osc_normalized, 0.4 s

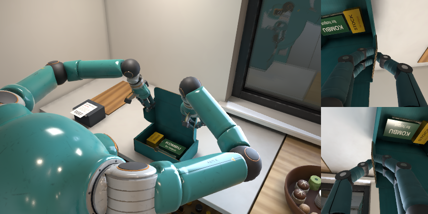R 546 -125 189, 36 5 -93, -19 98 -3, 0, tips 0 -9 145, 12 5 145, -12 7 146. L 549 110 185, 37 -4 -93, 21 98 4, 0, tips 0 8 145, 12 -6 146, -12 -8 146. Base. Camera -226 -480 847, 69 46 -56, 56 -83 1

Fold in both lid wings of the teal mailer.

[-0.171, 0.073, -0.127, 0.137, -0.321, -0.510, 1.00, 0.000, 0.000, 0.000, 0.000, 0.000, 0.000, 0.000, 0.000, 0.000, -0.168, -0.075, -0.120, -0.142, -0.329, 0.512, 1.00, 0.000, 0.000, 0.000, 0.000, 0.000, 0.000, 0.000, 0.000, 0.000, 0.000, 0.000, 0.000]
